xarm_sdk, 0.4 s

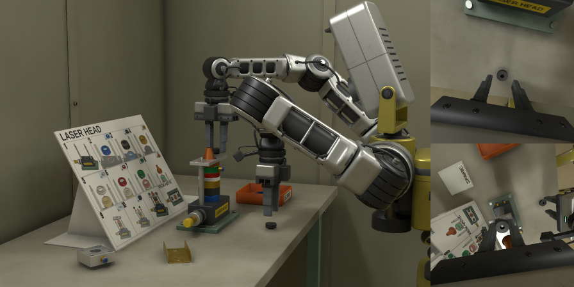R 491 -43 191, 0 1 -100, -99 15 0, 26. L 326 11 51, 0 0 -100, -6 -100 0, 42. Base. Camera -50 1498 441, 33 -93 -14, -94 -33 0
right.set_servo_cartesian([490.6, -43.0, 191.2, -179.9, 0.5, -98.4])
right.set_gripper_position(204)
left.set_servo_cartesian([326.1, 11.2, 51.5, 179.9, -0.1, -3.5])
left.set_gripper_position(328)
base.move(0.0, 0.0, 0.0)

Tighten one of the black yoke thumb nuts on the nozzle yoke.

right.set_servo_cartesian([491.0, -43.9, 190.5, -180.0, 0.4, -97.3])
right.set_gripper_position(289)
left.set_servo_cartesian([326.3, 11.1, 51.5, 179.9, -0.1, -3.5])
